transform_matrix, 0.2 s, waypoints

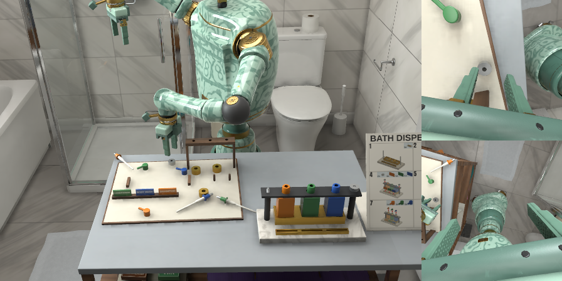R 443 -118 419, -1 0 -100, 0 -100 0, 110. L 403 203 68, 0 0 -100, -80 -59 1, 43. Base. Camera 945 1614 1032, -38 -76 -53, -88 47 -3
right matrix: 1.000 0.001 -0.005 0.443 0.001 -1.000 0.000 -0.118 -0.005 0.000 -1.000 0.419; gripper: 0.110
left matrix: 0.594 -0.805 -0.004 0.403 -0.805 -0.594 -0.004 0.203 0.001 0.006 -1.000 0.068; gripper: 0.043
base: 0.000 0.000 0.000

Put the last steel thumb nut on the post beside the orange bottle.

right matrix: 1.000 0.000 -0.006 0.443 0.000 -1.000 0.000 -0.118 -0.006 0.000 -1.000 0.419
left matrix: 0.593 -0.805 -0.002 0.402 -0.805 -0.593 -0.004 0.203 0.002 0.004 -1.000 0.065
